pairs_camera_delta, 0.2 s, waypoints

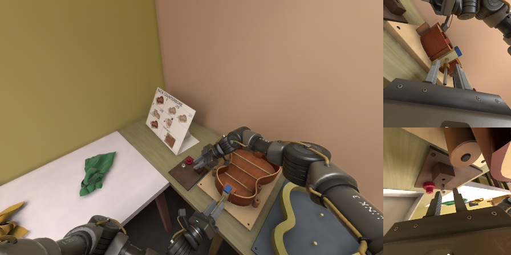R 24 191 756, -71 55 44, 0 63 -78, 28. L 107 317 595, 69 -45 57, 51 -25 -82, 36. Base. Camera 1540, 0 -78 -63

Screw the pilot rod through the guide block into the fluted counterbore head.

R: position x=-1 y=+0 z=+0 rotation rx=+0.0 ry=+0.8 rz=+0.6 | L: position x=+0 y=+0 z=+0 | base forward=+0 left=+0 turn_left=+0.0
